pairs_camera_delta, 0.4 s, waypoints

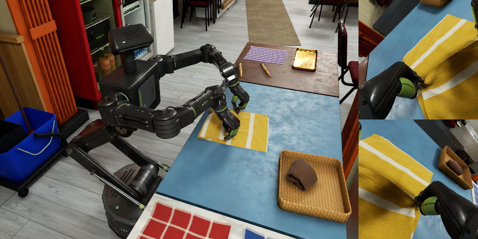R 221 68 1336, -13 77 62, 92 34 -22, 0, tips 14 47 123, 22 52 126, 4 50 127, -12 47 122, -27 49 109. L 296 -45 1496, -14 77 63, -92 -34 21, 0, tips 15 -42 122, 23 -53 127, 5 -42 123, -13 -47 122, -28 -49 109. Base. Camera 1661, -3 -82 -58

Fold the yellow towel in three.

R: position x=+1 y=+5 z=+1 rotation rx=-3.5 ry=+5.1 rz=-6.5 thumb thumb_x=+2 thumb_y=-10 thumb_z=+0 index index_x=+0 index_y=+8 index_z=-1 middle middle_x=+0 middle_y=+13 middle_z=-2 ring ring_x=-1 ring_y=+17 ring_z=+2 little little_x=-2 little_y=+18 little_z=+1 | L: position x=+3 y=+4 z=+4 rotation rx=-3.0 ry=+4.8 rz=-7.2 thumb thumb_x=+1 thumb_y=+7 thumb_z=+0 index index_x=-1 index_y=-9 index_z=+0 middle middle_x=-1 middle_y=-20 middle_z=+2 ring ring_x=-1 ring_y=-17 ring_z=+1 little little_x=-1 little_y=-16 little_z=+1 | base forward=+0 left=+0 turn_left=+0.0
